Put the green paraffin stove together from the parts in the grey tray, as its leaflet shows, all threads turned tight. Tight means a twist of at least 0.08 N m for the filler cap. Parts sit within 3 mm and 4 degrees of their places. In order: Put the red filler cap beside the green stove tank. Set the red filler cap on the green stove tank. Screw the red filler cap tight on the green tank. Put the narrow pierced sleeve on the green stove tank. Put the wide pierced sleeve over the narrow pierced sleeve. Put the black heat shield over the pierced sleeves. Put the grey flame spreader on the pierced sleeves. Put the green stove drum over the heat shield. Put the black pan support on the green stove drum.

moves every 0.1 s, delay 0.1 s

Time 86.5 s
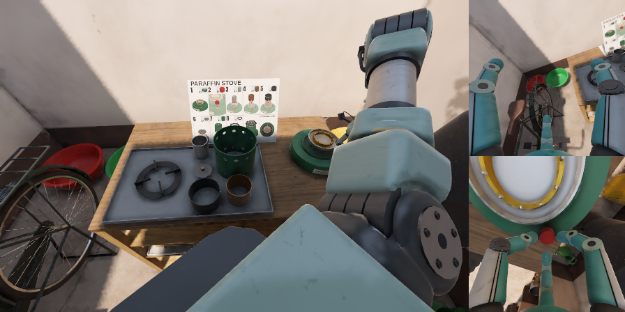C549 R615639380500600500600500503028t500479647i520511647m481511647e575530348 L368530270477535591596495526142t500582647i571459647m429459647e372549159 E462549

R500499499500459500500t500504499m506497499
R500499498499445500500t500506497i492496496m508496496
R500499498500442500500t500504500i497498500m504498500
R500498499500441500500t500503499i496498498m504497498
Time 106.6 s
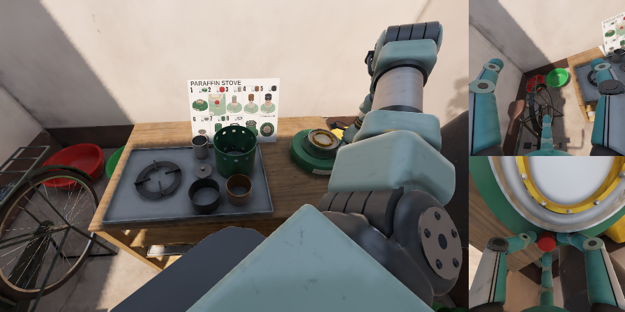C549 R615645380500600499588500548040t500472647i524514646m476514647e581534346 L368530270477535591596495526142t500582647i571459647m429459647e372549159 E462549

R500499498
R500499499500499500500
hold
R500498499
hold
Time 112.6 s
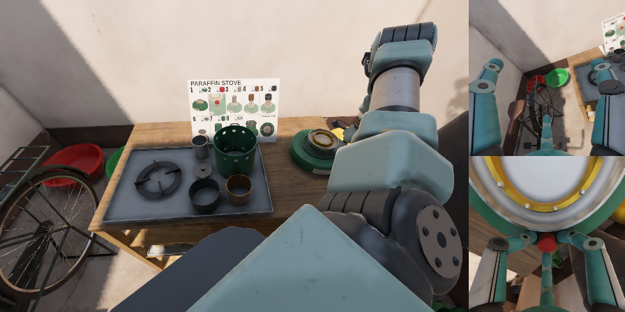C549 R615646379500600500595500532040t500473646i524514646m476514647e580534347 L368530270477535591596495526142t500582647i571459647m429459647e372549159 E462549

R500499499500489500500
R500499499500493500500
hold
hold
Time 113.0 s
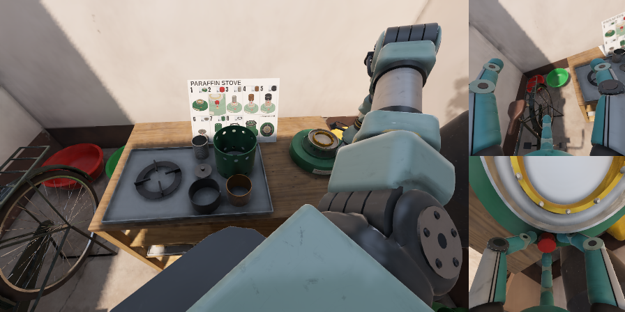C549 R615646379500600499590500543040t500473646i524513646m476514647e581535347 L368530270477535591596495526142t500582647i571459647m429459647e372549159 E462549

hold
hold
R500499499500502500500t500504500i497499500m504498500
Ri496498500
R500498499500503500500t500505500i496498500m505498500
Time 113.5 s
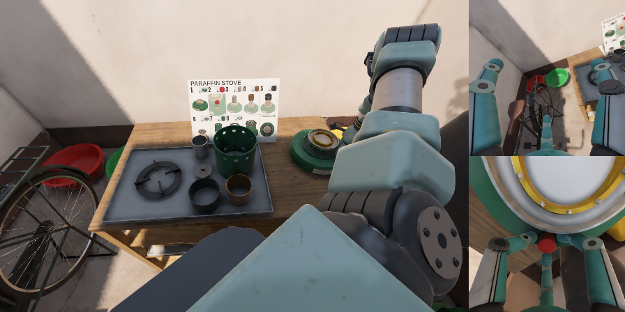C549 R615646380500600499591500541033t500476646i522512646m479512647e581535347 L368530270477535591596495526142t500582647i571459647m429459647e372549159 E462549

Rt500505500i496498500m505498500
R500498498501503500500t500505500i496498500m501500500
R500498499501503500500t500499500i496498500
R500499499500505500500t500499500i496498500m499500499
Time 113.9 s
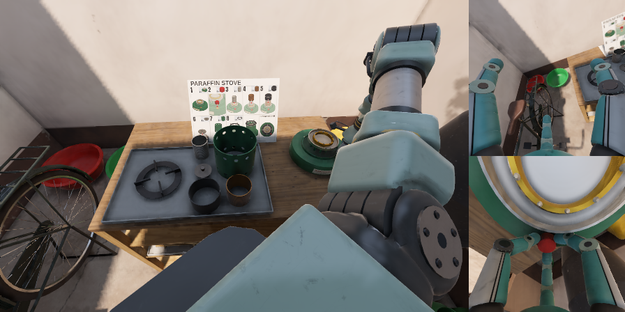C549 R615646379500600500592500538029t500479647i519511647m479513647e581534347 L368530270477535591596495526142t500582647i571459647m429459647e372549159 E462549

R500499499500507500500t500506497i494497497m509494496
R500499498500508500500t500512496i488493494m515491494
R500498498500508500500i489494494
R500498498500508500500t500511495i487493493m515490493
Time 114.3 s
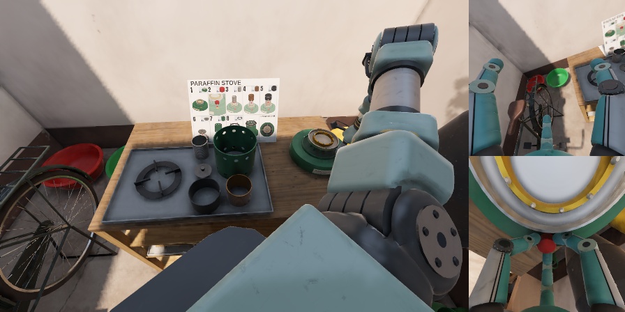C549 R615646379500600500596500529026t500480646i518509646m481512647e580535347 L368530270477535591596495526142t500582647i571459647m429459647e372549159 E462549

R500498499500508500500t500511495i487494493m514490493
R500498499500508500500
R500498499500508500500m513489493
R500498499501509500500t500512495i484495492m514488492
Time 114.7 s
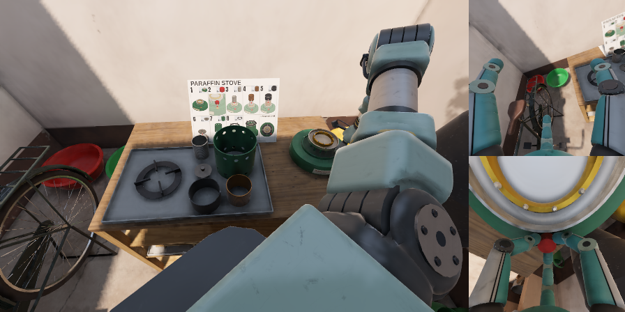C549 R615646379500600499598500520026t500480646i518508646m482513647e579535348 L368530270477535591596495526142t500582647i571459647m429459647e372549159 E462549

R500498499501509500500t500513494i481494491m516486490
R500498499501509500500t500515493i479494490m517485489
R500498499500508500500m516484489
R500498499500507500500i478496490
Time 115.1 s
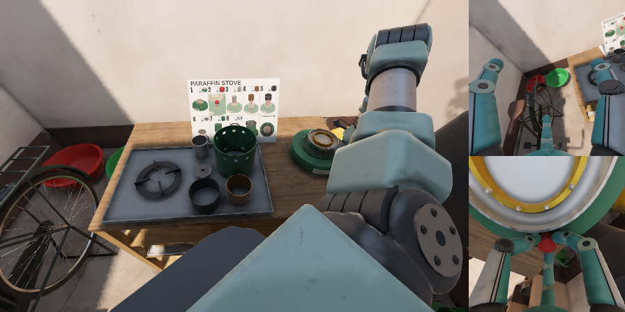C549 R615646379500600500600500509025t500481646i519507646m484514646e579535348 L368530270477535591596495526142t500582647i571459647m429459647e372549159 E462549

R500498499500505500500m515482490
R500498499500504500500
R500498499500499500500i477498490m514481490
hold
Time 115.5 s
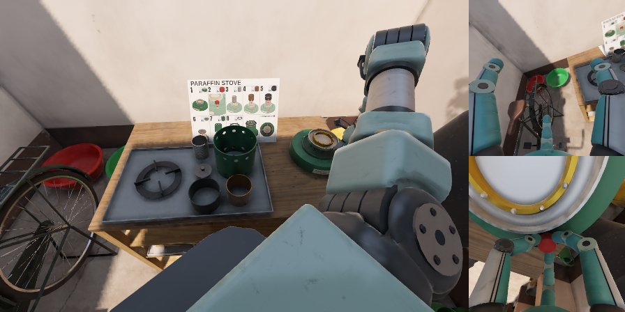C549 R615646379500600499600500506025t500481646i519507646m484514646e578536348 L368530270477535591596495526142t500582647i571459647m429459647e372549159 E462549

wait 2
Rt501514493i477499489m514480489
Rt501510496i484498493m511487493
R500498498500498500500t500503499i495500499m503496499
R500498498500495500500t500499500i501500500m499500500
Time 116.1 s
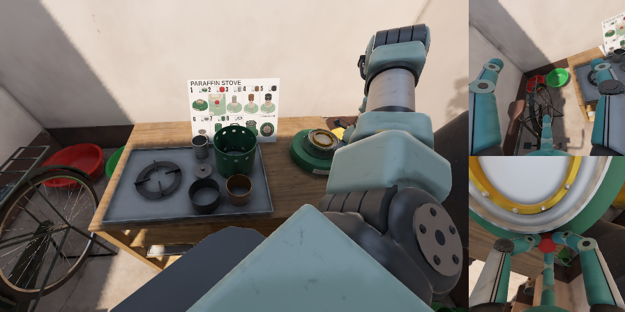C549 R615646379500600499600500509026t500480646i519507646m483514647e579536348 L368530270477535591596495526142t500582647i571459647m429459647e372549159 E462549

R500496498500491500500t500498500i502501500m498501500
R500494498500488500500t500497500i502502500m497501500
R500488499500486500500t500496500i503502500m497502500
R500482499500485500500m498501500
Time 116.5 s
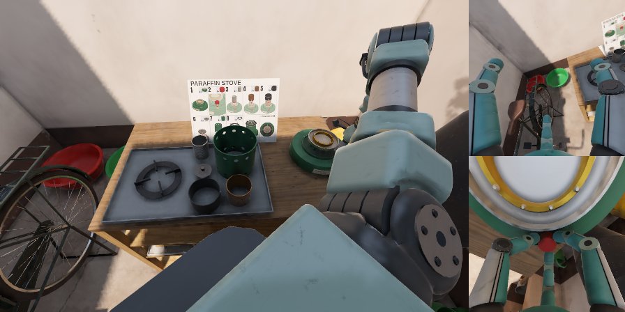C549 R615645379500600499598500522033t500477646i522509646m480516647e579534347 L368530270477535591596495526142t500582647i571459647m429459647e372549159 E462549

R500474498500486500500t500497500i502502500m498499500
R500472498500488500500i501503500m498498500
R500479498i500503500m498498500
R500489498500497500500t500499500
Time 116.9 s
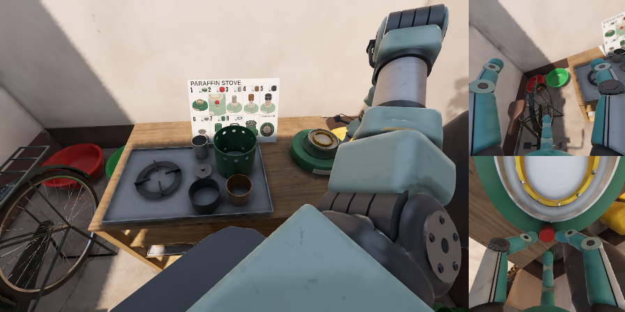C549 R615636379500600499593500537037t500474646i523512646m478515647e579527346 L368530270477535591596495526142t500582647i571459647m429459647e372549159 E462549

Rm499499500
Ri500501500
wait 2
R499497499501500500500t500499500i501501500m499500500
R492490497504501503500t500491500i508505500m492504500
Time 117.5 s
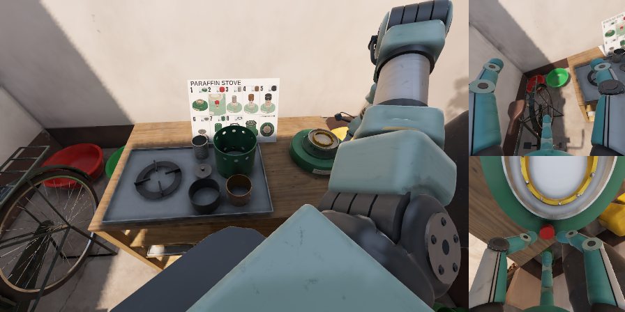C549 R615636379500600499593500537038t500473646i523513647m477514647e578526346 L368530270477535591596495526142t500582647i571459647m429459647e372549159 E462549

R482482494507502506500t500483500i515509500m485509500
R470476491510503509500t500476500i521512500m479512500
R461475489512504511500t500476500i522512500m478512500
R453475487513505513500
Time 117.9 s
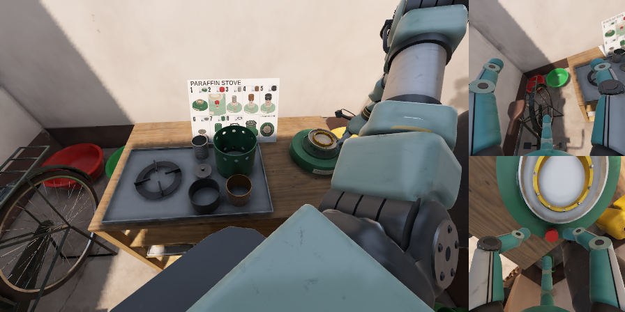C549 R607630378493599509594504535077t500452647i540523647m460523647e581515339 L368530270477535591596495526142t500582647i571459647m429459647e372549159 E462549

R448475487514505514500m492505499
R444476488514505514500
R442477489513504514500i501501500e534481457
R441478491512504514500
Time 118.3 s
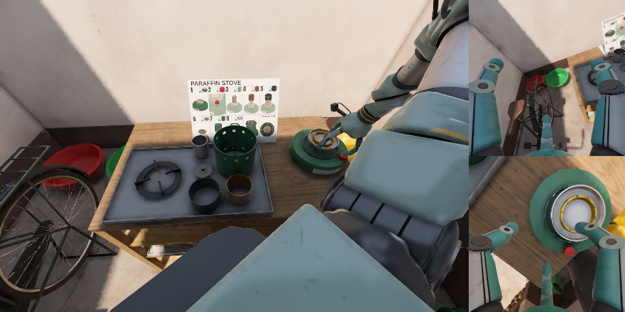C549 R585620374476593529594515530102t500441647i551529647m449530647e591503325 L368530271477534591596495526142t500582647i571459647m429459647e372549160 E462549

R441480492511504514500
R440481494510505513500
R439482496509504512500
R439483499507504511500
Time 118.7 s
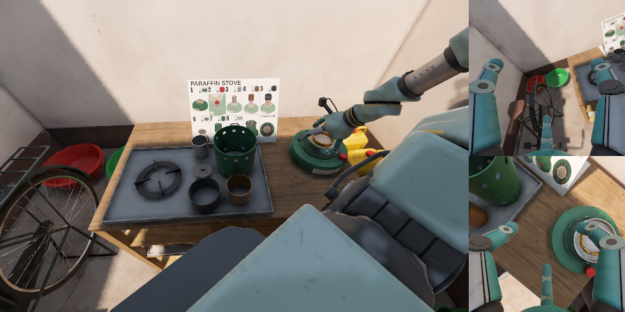C549 R565614373465584541593526528103t500441647i551530647m449530646e605507312 L368530271477534591596495526142t500582647i571459647m429459647e372549160 E462549

R439484501506504510500
R439485503504504509500
R438485504503504508500e506540519
R439487506501504506500
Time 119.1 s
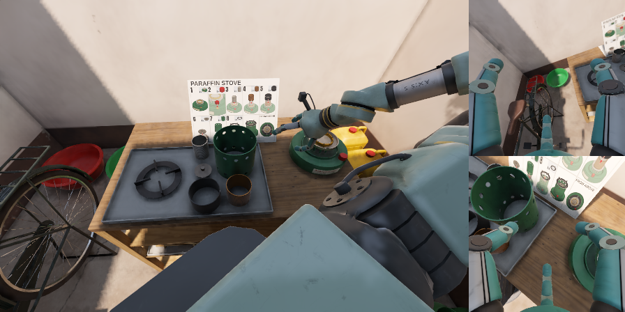C549 R542608374457576548590535525103t500441647i551530647m449530646e612522313 L368530271477535591596495526142t500582647i571459647m429459647e372549160 E462549

R438488508500504505500
R441490510498503504500
R444491511497503503500
R449493513496504501500e474600538
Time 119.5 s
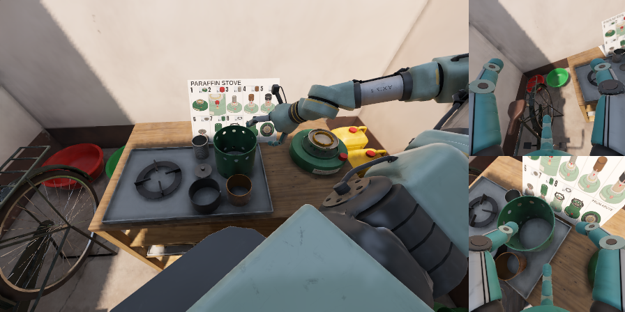C549 R520604377455574550589540521103t500441647i551530647m449530646e608542326 L368530271477535591596495526142t500582647i571459647m429459647e372549160 E462549

R451495513495504500500e458604538
R449496514493504499500e441587540
R444498516492503498500e429559541
R440501518491504497500e422534541
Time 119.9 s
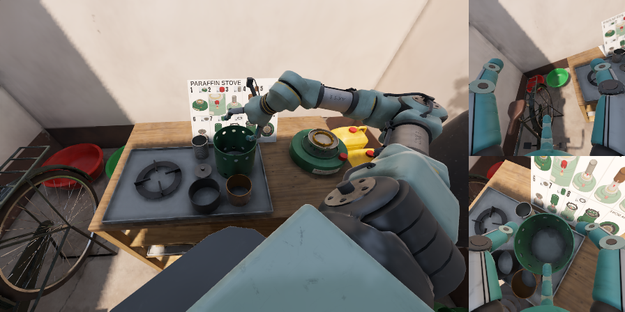C549 R501603382457578546590542514103t500441647i551530647m449530646e590574340 L368530270477535591596495527142t500582647i571459647m429459647e372549160 E462549

R439504520490504496500
R440507521489504495500
R443513522488504494500e426494526
R447520522487504493500e430487521
